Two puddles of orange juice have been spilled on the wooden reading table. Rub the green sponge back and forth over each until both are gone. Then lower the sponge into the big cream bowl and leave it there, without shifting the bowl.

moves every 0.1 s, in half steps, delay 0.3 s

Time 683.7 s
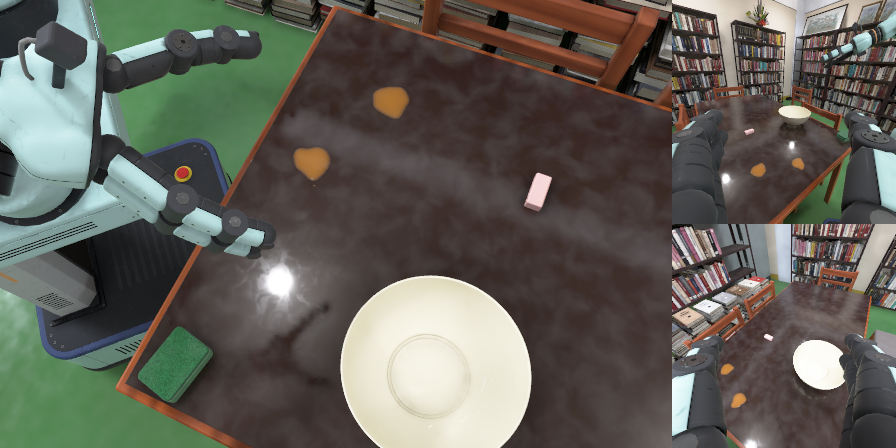C567 R471602316586550510506509401152t500408677i515590678m485590678e325553327 L463625445544507411411490455152t500592677i515409678m485409678e374554494

hold
R507504496503504501500t500501500i500499500m500499500
R517508493510508501500t500500499i500500499m500500499
R531516489517512500500t500501500i500499500m500499500
R539522483523518502500t500505502i500497501m500497501
R544526483526522502500t500502500i500498500m500498500
R543526485528524503500t500503501i500498501m500498501 L500500500
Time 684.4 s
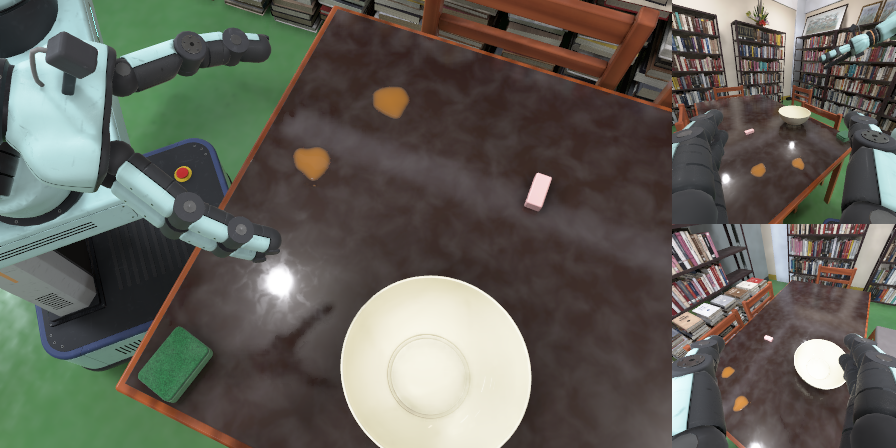C567 R475603315586549509501516401152t500409676i515589678m485589678e329550325 L463625445544507411411490455152t500592677i515409678m485409678e374554494

R542528484528524503500t500509502i500493502m500493502
R540532480528524503500t500501500i500498500m500498500
R538536482526526502500t500502499i500498499m500498499
R534540482524526503500t500498499i500502499m500502499
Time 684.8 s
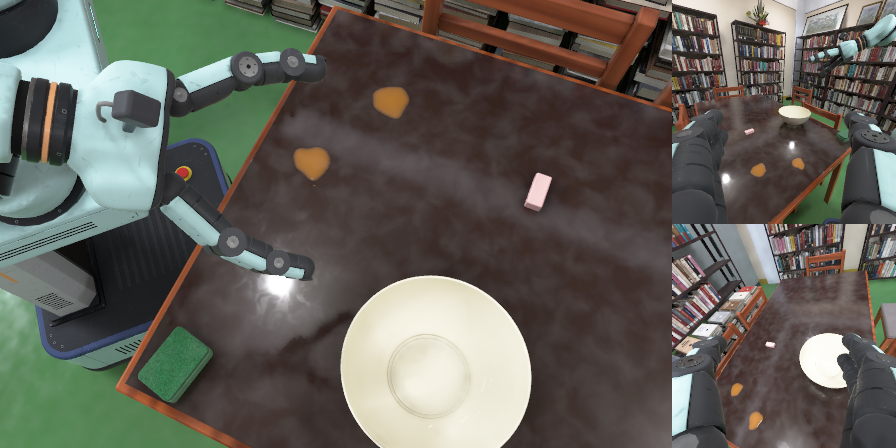C567 R484609311586550504484536408149t500414678i515586679m485586679e341545320 L463625445544507411411490455152t500592677i515409678m485409678e374554494

R527546482522528507500t500508502i500495502m500495502
R523550480522528507500t500499499i500500499m500500499
R519546482519526507500t500502499i500498499m500498499
R514540486514522507500t500500498i500499498m500499498
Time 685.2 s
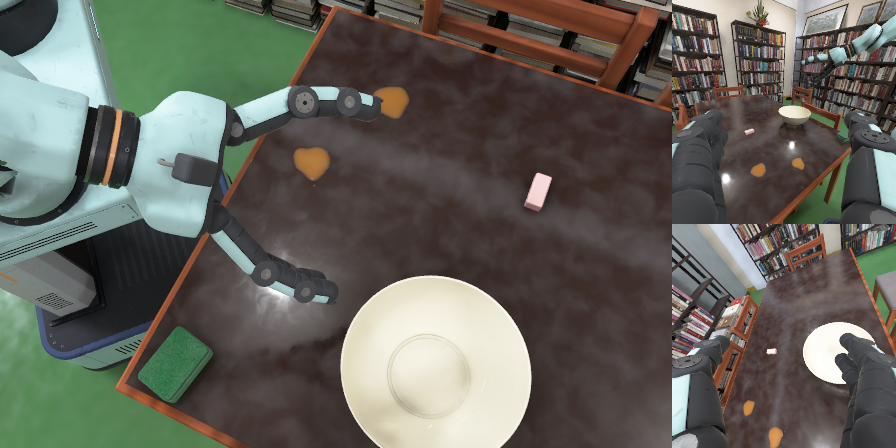C567 R491618307585553498466551421144t500417678i515583679m485583679e353542315 L463625445544507411411490455152t500592677i515409678m485409678e374554494

R510544483513522508500t500503499i500497499m500497499
R510552483514524510500t500504501i500496501m500496501
R508558480515528512500t500512502i500490502m500490502
R504562481516530513500t500501500i500497500m500497500
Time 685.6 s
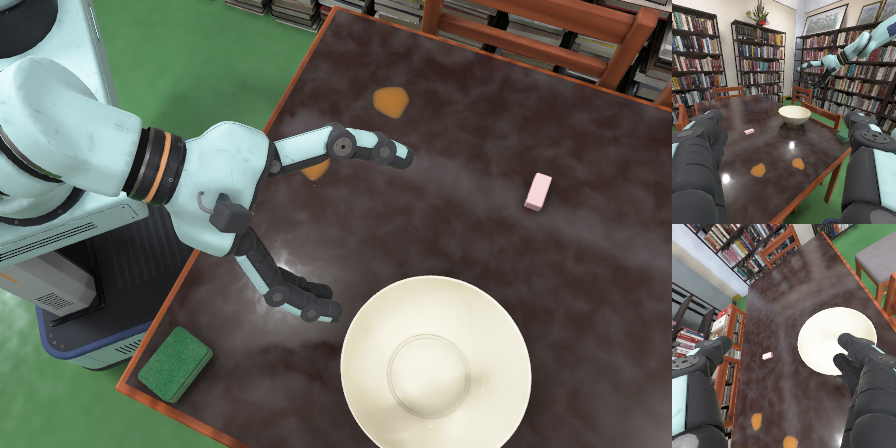C567 R495628303580559490450557435138t500420677i515580678m485580678e363540313 L463625445544507411411490455152t500592677i515409678m485409678e374554494

R498564482514532514500t500500499i500498499m500498499
R492566481510532515500t500499500i500500499m500500499
R489562483508530516500t500509501i500493501m500493501
R488554489507526514500t500500499i500499500m500499500
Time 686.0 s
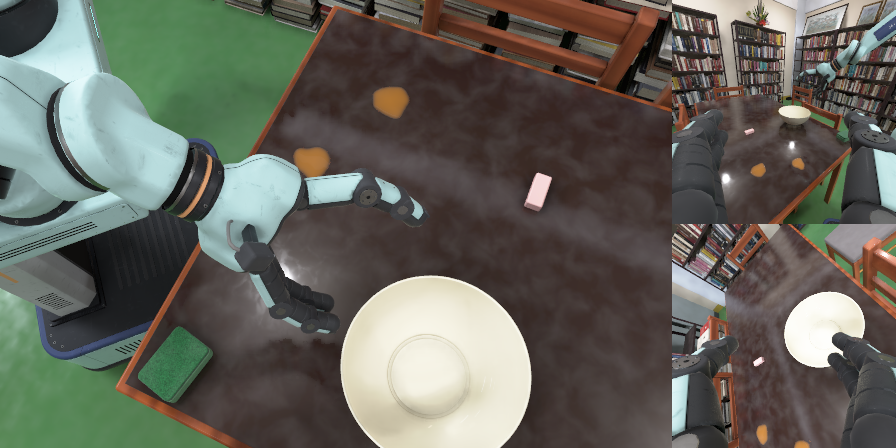C567 R495641298571568481432558455127t500424677i515574679m485574679e377538313 L463625445544507411411490455152t500592677i515409678m485409678e374554494

R485546488506524513500t500499499
R482544488505524514500t500501500i500499500m500499500
R475544488504528517500t500500499i500500499m500500499
R469544490503530519500t500501500
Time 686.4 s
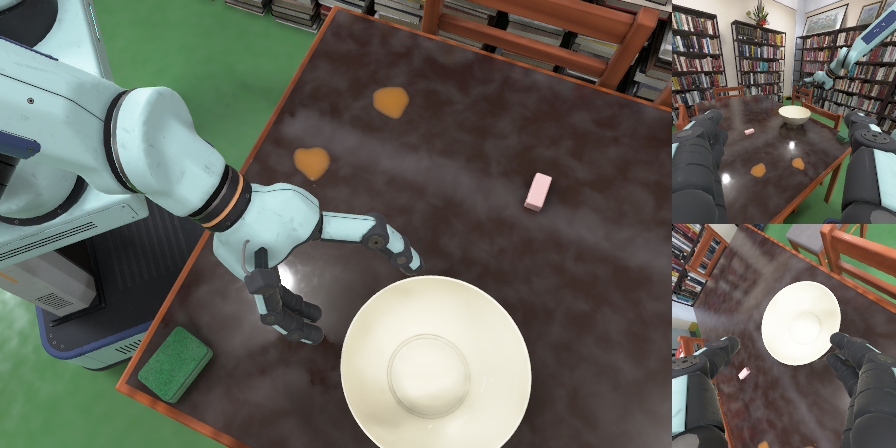C567 R492653295559576472419553473123t500426677i515572679m485572679e387539311 L463625445544507411411490455152t500592677i515409678m485409678e374554494

R462542490502530521500t500508500i500494500m500494500
R458540492500530522500t500501500i500498500m500499500
R457536493497530521500t500503499i500497500m500497500
R456532496496528519500t500502500i500497500m500497500
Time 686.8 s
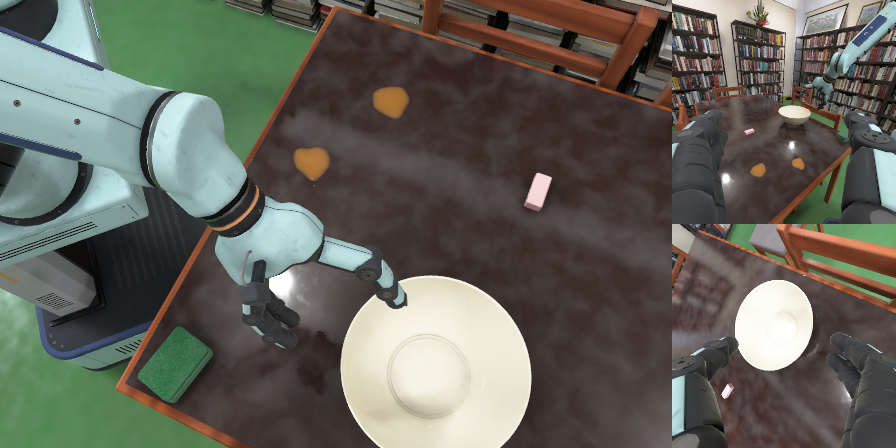C567 R485663292542583463410542493118t500429677i515570678m485570678e396541308 L463625445544507411411490455152t500592677i515409678m485409678e374554494

R456530496496524519500t500499500i500499500m500499500
R456530496496522519500t500501500i500498500m500498500
R453534498493522519500i500498500m500498500
R447540500493524522500t500508501i500493501m500493501
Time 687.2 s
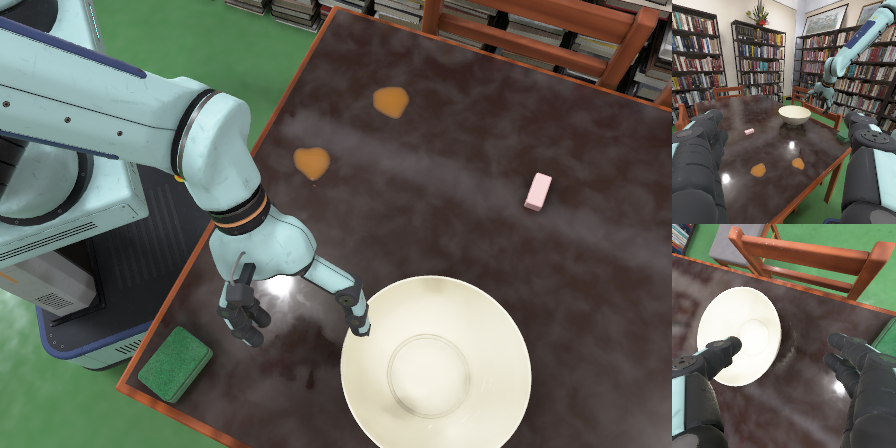C567 R475670291521587455405529511112t500432677i515566678m485566678e404543305 L463625445544507411411490455152t500592677i515409678m485409678e374554494

R441542501490526524500t500502500i500497500m500497500
R438544501488528525500i500499500m500499500
R435544503488526525500t500506500i500495500m500495500
R433540504486524526500t500499500i500499500m500499500e575544486
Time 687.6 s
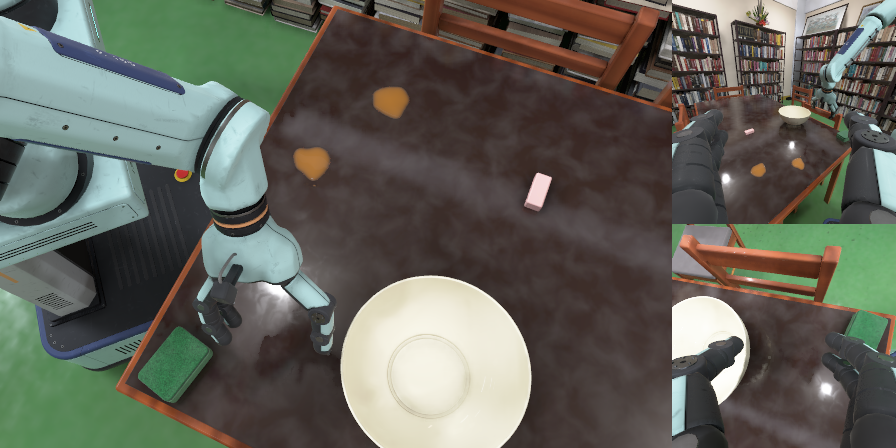C567 R462679291496585448405513529103t500436677i515562678m485562678e415548302 L463625445544507411411490455152t500592677i515409678m485409678e374554494

R432536507483522526500t500502500i500497500m500497500e577548489
R432534507483522526500t500501500i500498500m500498500
R433530509485522524500t500510500i500493500m500493500
R435526508485522524500t500500499i500499500m500499500
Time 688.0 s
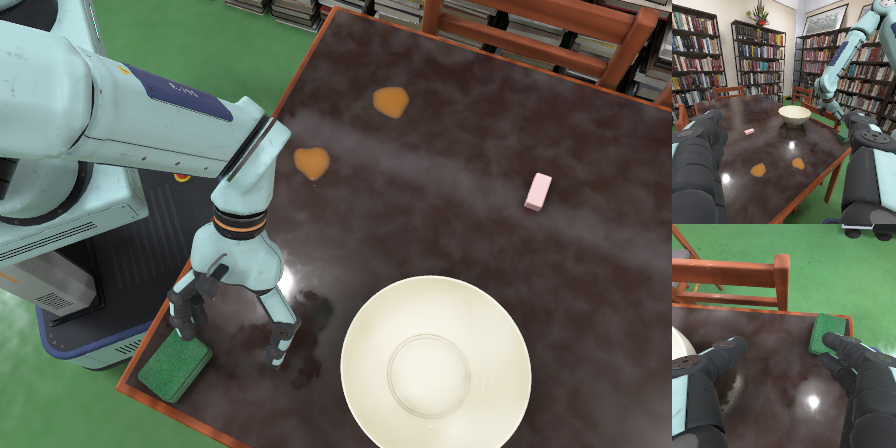C567 R448686291475578443409502542100t500437677i515560678m485560678e430557300 L463625445544507411411490455152t500592677i515409678m485409678e374554494

R446520505487518521500t500501500i500499500m500499500
R462514504491512516500t500501500i500497500m500497500
R478508503495508511500t500506500i500494500m500494500
R491504501t500499500i500501500m500501500
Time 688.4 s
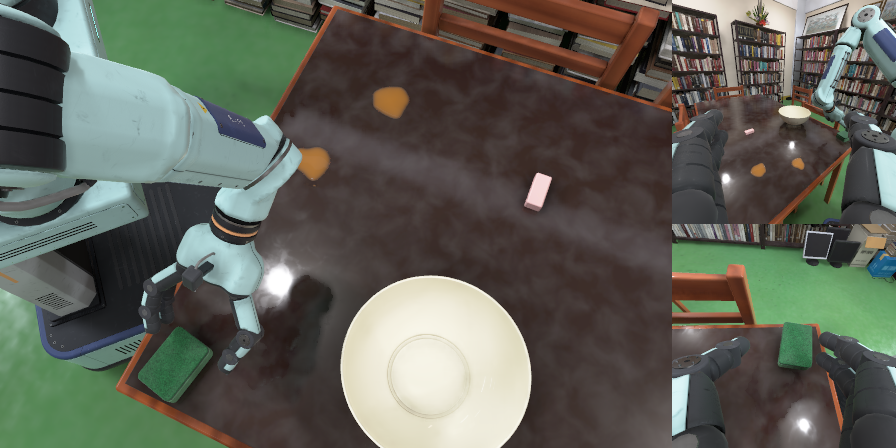C567 R435692293454566441417493556093t500441677i515556678m485557678e444566301 L463625445544507411411490455152t500592677i515409678m485409678e374554494

Rt500499500m500503500
hold
Rt500499500i500500499m500500499
R494508494t500500499
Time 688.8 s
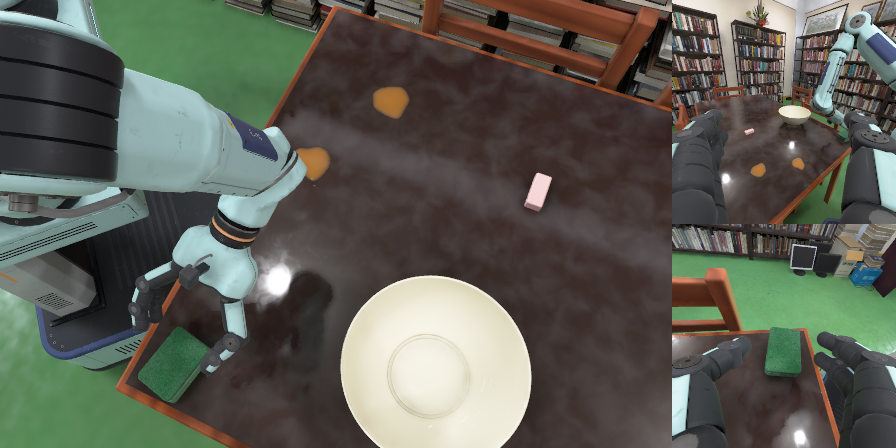C567 R432693293449562441420490559090t500443677i515555678m485555678e447569301 L463625445544507411411490455152t500592677i515409678m485409678e374554494

R485522488t500504500i500497500m500497500
R479536483t500501500e515528480
R475544481i500499500m500499500e519536475
R476546482t500504500i500497500m500497500
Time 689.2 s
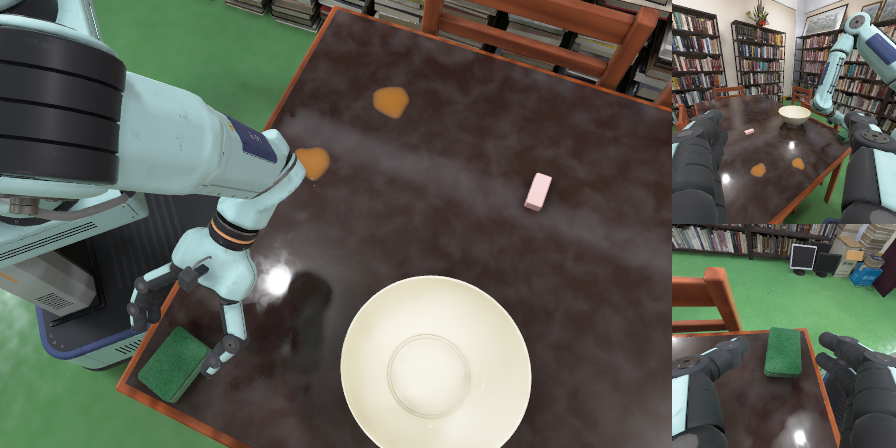C567 R430695292449562441420490559089t500443676i515555678m485555678e448570300 L463625445544507411411490455152t500592677i515409678m485409678e374554494

R484544487t500502500i500498500m500498500
R491538490t500500499i500499500m500499500
R494530492t500503500i500496500m500496500
R497520495t500502500i500498500m500498500
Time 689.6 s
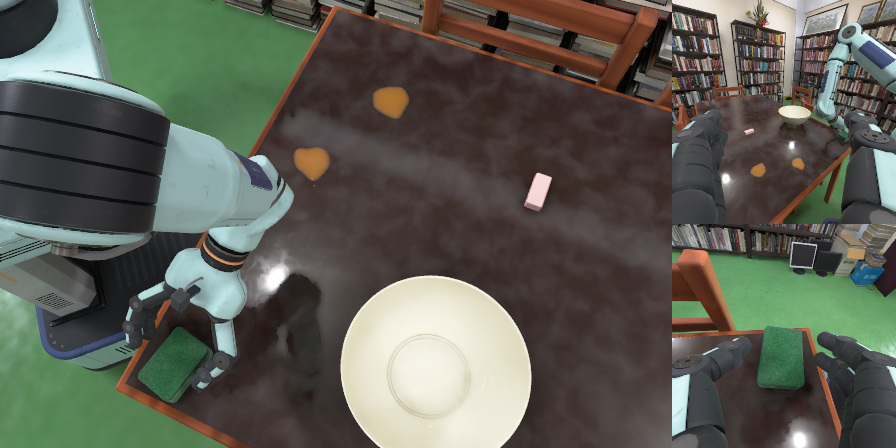C567 R426704288449562441420490559083t500446677i515552678m485552678e453579297 L463625445544507411411490455152t500592677i515409678m485409678e374554494

R499512498t500505500i500495500m500495500
R500506500t500507500i500493500m500493500
Rt500510500i500490500m500490500
Rt500511500i500489500m500489500
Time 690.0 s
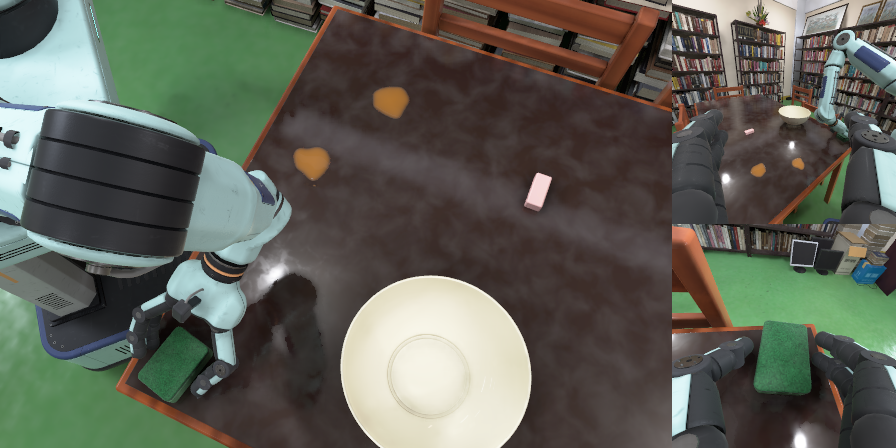C567 R425709287449562441420490559078t500448677i515549678m485549678e456583296 L463625445544507411411490455152t500592677i515409678m485409678e374554494

R500500500500502500500t500511500i500489500m500489500
Rt500503500i500499500m500499500
Rt500506499i500496499m500495499
Rt500510498i500492499m500491499
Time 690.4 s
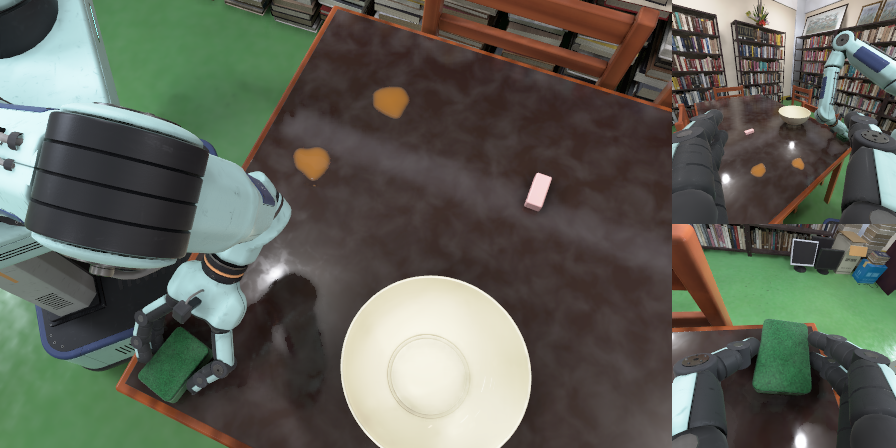C567 R425709287449562441420490559054t500460677i515537678m485538678e456583295 L463625445544507411411490455152t500592677i515409678m485409678e374554494

Rt500513497i500490498m500488498
Rt500512497i500491498
Rt500511498i500492499m500490498
R501498502i500493499m500490498
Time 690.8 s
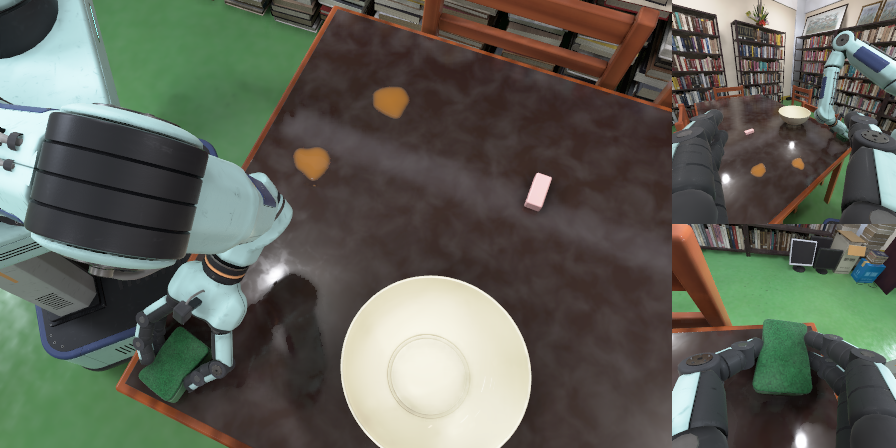C567 R425709287449562441420490559044t500466676i515532677m485534678e456583295 L463625445544507411411490455152t500592677i515409678m485409678e374554494

R507484510500494500500t500509498i500493499
R516468523500488500500e493474519
R528456541500480500500t500506499i500496500m500493499e496468534
R540454555499472498500t500503500i500498500m500495500e504468553
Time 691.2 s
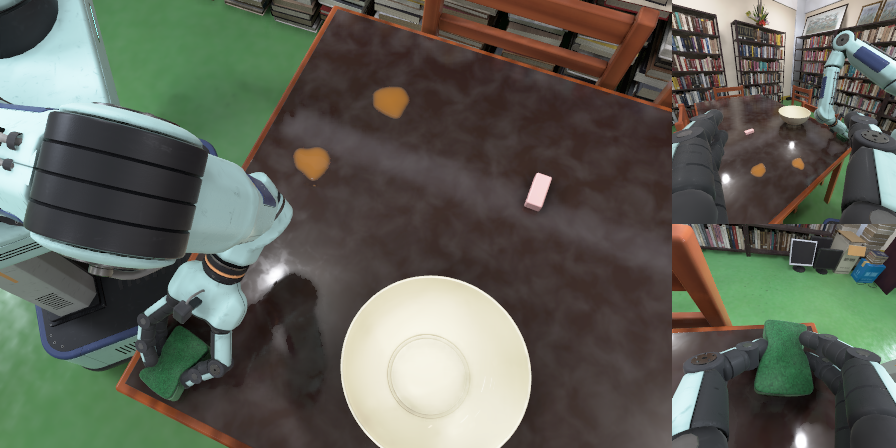C567 R425708288450562440419490558037t500470675i515528677m485531677e456582296 L463625445544507411411490455152t500592677i515409678m485409678e374554494

R545464566500468500500t500502500i500499500m500496500e515482565
R544480572498466501500t500502500i500499500e527498569
R541492571498466501500t500502500i500500501m500496499e534510571
R535498570500464500500t500502500m500497499e532514573
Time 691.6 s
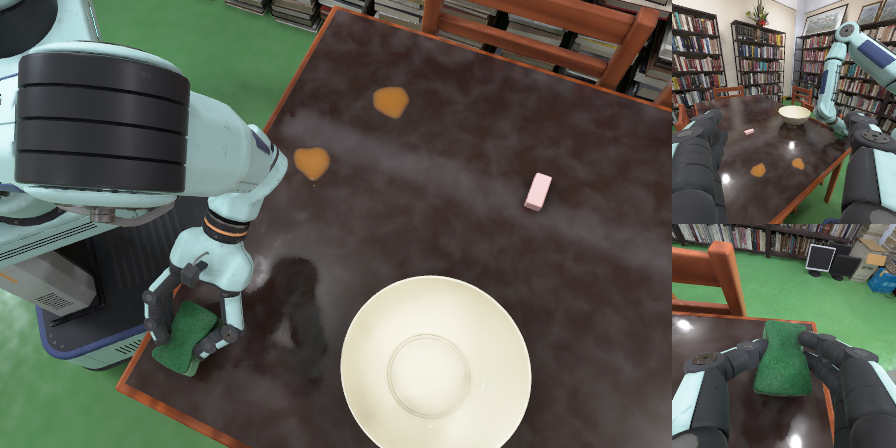C567 R433699299462563432410491542038t500469676i515527677m485532678e456576306 L463625445544507411411490455152t500592677i515409678m485409678e374554494

R533500570500464500500i500500499e529514572
R530502569500464500500t500502499i500499499e525516573
R529504568500466500500e522516572
R528504566500466500500i500499500e518516573
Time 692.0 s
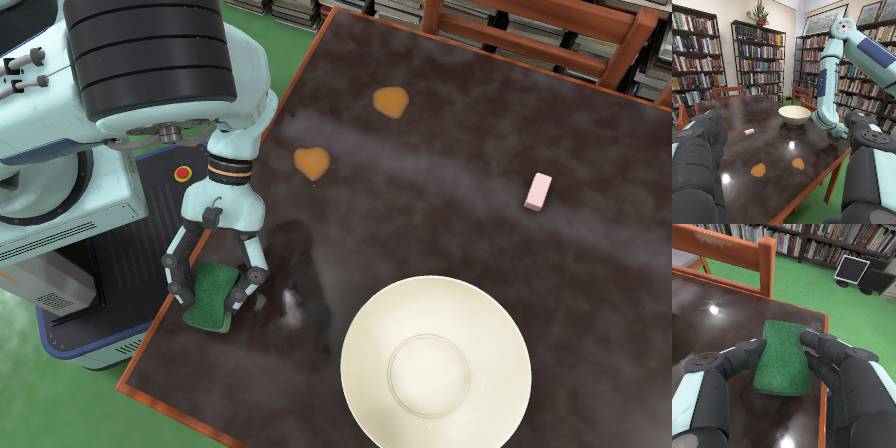C567 R442698313481563424402491516042t500467677i515530678m485533678e462578322 L463625445544507411411490455152t500592677i515409678m485409678e374554494

R528504566500464500500t500505499i500498500m500495499e514516570
R526504564500464500500t500507499i500496500m500494499e509514567
R526504564500466500500t500508499i500495499m500493499e505512562
R527504561500466500500i500496499e504512560
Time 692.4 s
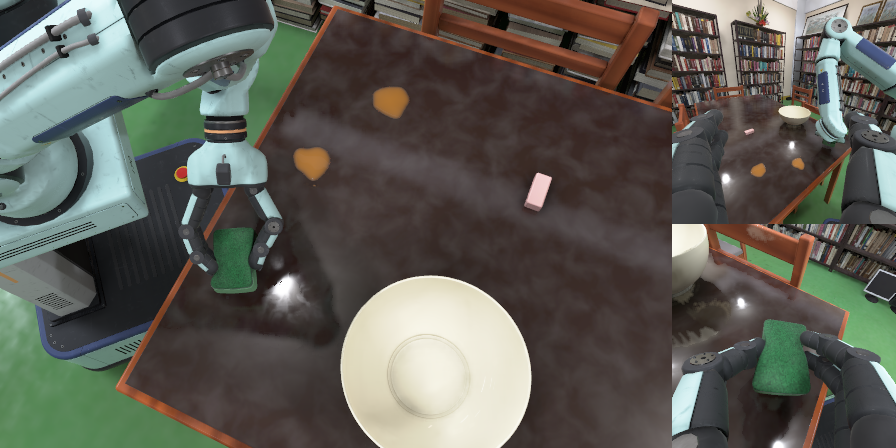C567 R448699328501562422401490491044t500465677i515530678m485533678e466581337 L463625445544507411411490455152t500592677i515409678m485409678e374554494

R527504561500464500500t500505499i500498499m500495499e502512557
R527502561500464500500t500503499e500510550
R527504561500464500500i500499500m500496499e498510547
R527504559502464499500t500503499e497510543
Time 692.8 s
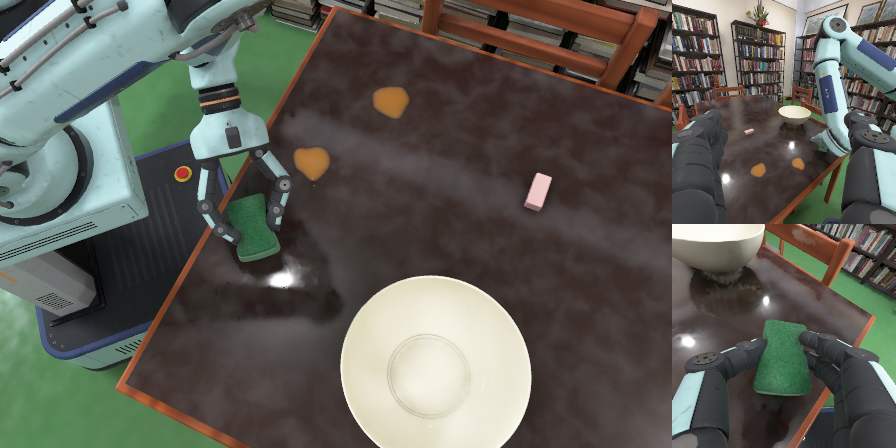C567 R455700341521562425407490466040t500468677i515529678m485532678e467584350 L463625445544507411411490455152t500592677i515409678m485409678e374554494

R529504558502464499500t500503499i500499500m500497499e497510536
R529502558500466500500e498510530
R525502551500470500500e500510524
R521502541502476499500e500508517
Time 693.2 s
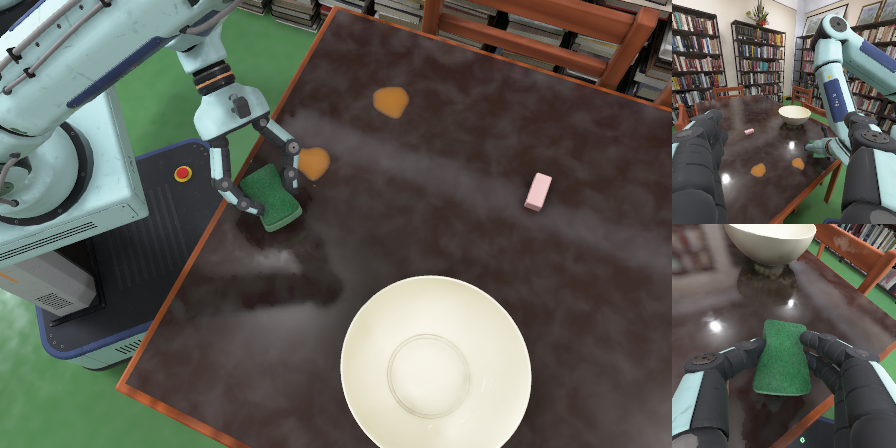C567 R461701354540562433419490442042t500466677i515530678m485532678e467586359 L463625445544507411411490455152t500592677i515409678m485409678e374554494

R513502527502484499500m500495499
R510502515500490500500t500505499
R504500507500494500500i500498499
R501500502
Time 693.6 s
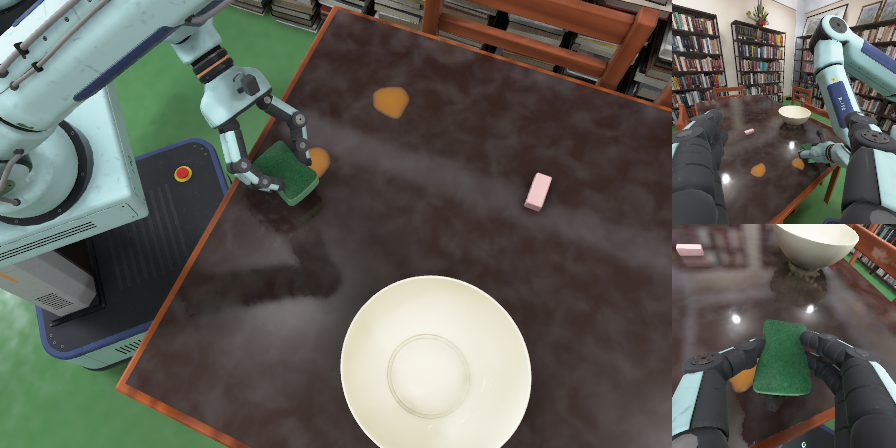C567 R466701364551562441430490429043t500466677i515530678m485533678e467588363 L463625445544507411411490455152t500592677i515409678m485409678e374554494

hold
Ri500497500
Rt500506499m500494499
R501508502
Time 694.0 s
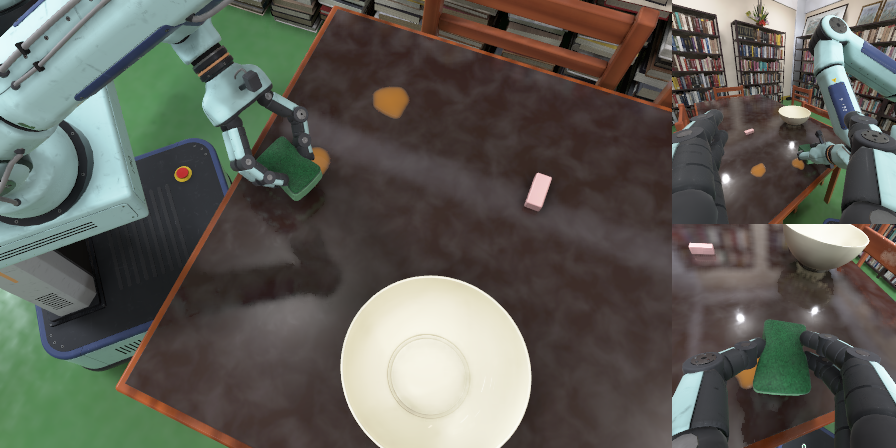C567 R467701365553562442432490427043t500466677i515530678m485533678e467588364 L463625445544507411411490455152t500592677i515409678m485409678e374554494

R503520505t500505499m500495499
R506528508t500504499i500498499
R505530511t500503499e512532514
R504528509i500499499m500496499e512532511
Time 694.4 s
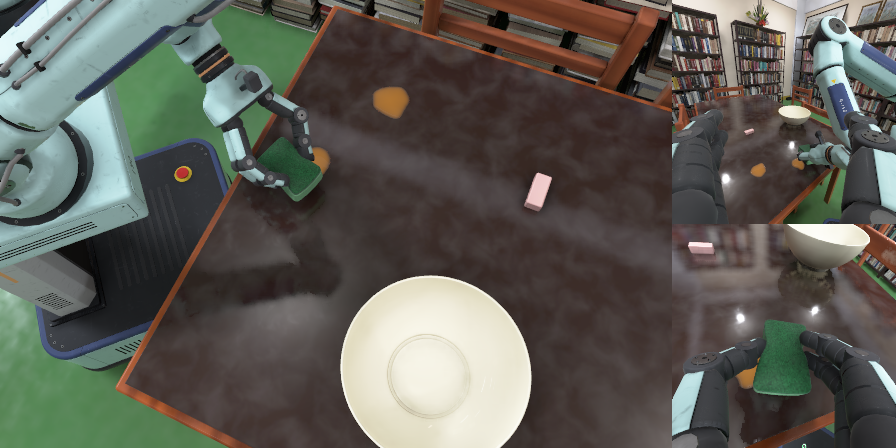C567 R467703365553562442432490427041t500467677i515529678m485532678e467590365 L463625445544507411411490455152t500592677i515409678m485409678e374554494

R504524507i500499500e508526509
R513514515e504516507
R523506528t500505499i500497500m500495499e504510499
R543502546t500506499m500494499e503508501
